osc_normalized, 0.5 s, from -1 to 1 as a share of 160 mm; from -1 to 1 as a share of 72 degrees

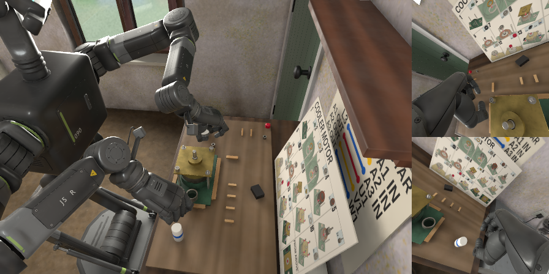R 395 -217 163, -1 0 -100, 100 -9 -1, 9, tips 17 30 106, 18 65 108, 6 43 74, -10 40 66, -21 39 59. L 454 60 146, -5 10 -99, -88 -48 0, 9, tips 17 -30 106, 18 -64 108, 6 -43 74, -10 -40 66, -22 -39 60. Base. Camera 546 -530 744, -13 70 -70, 99 15 -3

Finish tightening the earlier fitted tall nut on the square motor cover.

[-0.003, 0.005, -0.001, 0.000, 0.000, 0.000, 0.81, 0.000, 0.000, 0.000, 0.000, 0.000, 0.000, 0.000, 0.000, 0.000, 0.000, 0.000, 0.000, 0.000, 0.000, 0.000, 0.000, -0.016, -0.094, 0.011, 0.005, 0.086, 0.81, 0.000, 0.000, 0.000, 0.000, 0.000, 0.000, 0.000, 0.000, 0.000, 0.000, 0.000, 0.000, 0.000, 0.000, 0.000, 0.000, 0.000, 0.000]
